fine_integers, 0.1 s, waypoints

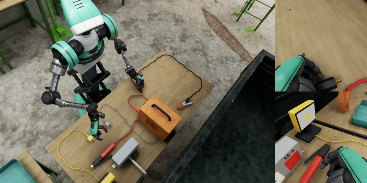R 542 -390 997, 54 26 -80, 18 -97 -19, 27, tips 14 17 125, 15 76 125, 7 44 74, -10 40 66, -22 39 59. L 463 149 872, 45 -39 -80, -14 -92 37, 21, tips 15 -22 125, 16 -72 125, 6 -43 74, -10 -40 66, -21 -39 60. Base. Camera 887 -654 2281, -26 46 -85, 78 61 10
54245,-38990,99699,-27755,-1763,-8519,2730,1442,1735,12450,1481,7570,12520,658,4360,7444,-1020,3990,6615,-2164,3938,5941,46275,14914,87233,26564,-583,6769,2108,1481,-2150,12464,1574,-7167,12516,635,-4349,7434,-971,-4020,6637,-2121,-3909,5978,0,0,0

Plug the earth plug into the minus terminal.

54273,-38959,99734,-27757,-1763,-8515,2737,1369,1760,12355,1486,7640,12546,658,4367,7371,-1026,3989,6625,-2121,3973,5844,46197,14789,86844,26537,-571,6672,1428,1481,-2750,12464,1474,-6767,12516,601,-4358,7435,-979,-4031,6567,-2146,-3858,5917,77,7,0
